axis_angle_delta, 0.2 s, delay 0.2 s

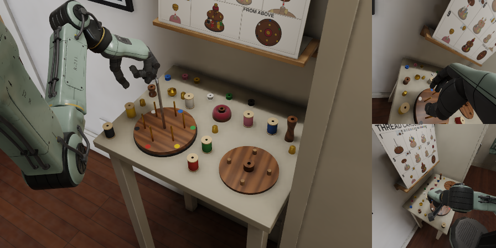R 469 295 156, 0 0 -100, 95 -31 0, 41, tips 19 26 148, 31 86 150, 8 86 150, -13 48 80. Camera 41 -454 800, 44 56 -70, 73 -67 -8

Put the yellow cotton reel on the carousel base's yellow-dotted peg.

position: -1.5 3.9 -4.9; rotation: 0.11 -0.01 -0.99 3.7; gripper: 4.1; thumb: 0.1 0.0 0.0; index: 0.0 0.0 0.0; middle: 0.0 0.0 0.0; ring: 0.0 0.0 0.0
